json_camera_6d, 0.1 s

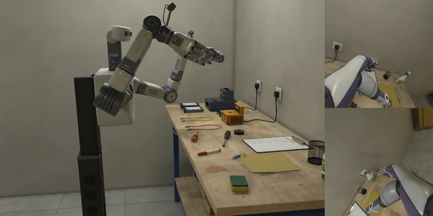R 161 -220 1313, 77 29 57, 44 42 -80, 96, tips 15 -12 123, 21 106 124, 4 106 125, -13 107 122, -28 104 102. L 293 -293 1959, 25 57 -78, -97 11 -22, 96, tips 15 12 123, 21 -106 124, 4 -106 125, -13 -107 122, -28 -104 102. Base. Camera 1543, -3 -97 -22
{"right": {"position": [0.161, -0.220, 1.313], "rotation": [0.467, -0.863, -0.196, 0.438, 0.418, -0.796], "gripper": 0.096, "thumb": [0.015, -0.012, 0.123], "index": [0.021, 0.106, 0.124], "middle": [0.004, 0.106, 0.125], "ring": [-0.013, 0.107, 0.122], "little": [-0.028, 0.104, 0.102]}, "left": {"position": [0.293, -0.293, 1.959], "rotation": [0.040, -0.814, -0.580, -0.968, 0.112, -0.224], "gripper": 0.096, "thumb": [0.015, 0.012, 0.123], "index": [0.021, -0.106, 0.124], "middle": [0.004, -0.106, 0.125], "ring": [-0.013, -0.107, 0.122], "little": [-0.028, -0.104, 0.102]}, "base": [0.000, 0.000, 0.000]}

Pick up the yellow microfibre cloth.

{"right": {"position": [0.204, -0.185, 1.288], "rotation": [0.467, -0.855, -0.225, 0.416, 0.437, -0.798], "gripper": 0.096, "thumb": [0.015, -0.012, 0.123], "index": [0.021, 0.106, 0.124], "middle": [0.004, 0.106, 0.125], "ring": [-0.013, 0.107, 0.122], "little": [-0.028, 0.104, 0.102]}, "left": {"position": [0.293, -0.293, 1.959], "rotation": [0.040, -0.814, -0.580, -0.968, 0.112, -0.224], "gripper": 0.096, "thumb": [0.015, 0.012, 0.123], "index": [0.021, -0.106, 0.124], "middle": [0.004, -0.106, 0.125], "ring": [-0.013, -0.107, 0.122], "little": [-0.028, -0.104, 0.102]}, "base": [0.000, 0.000, 0.000]}
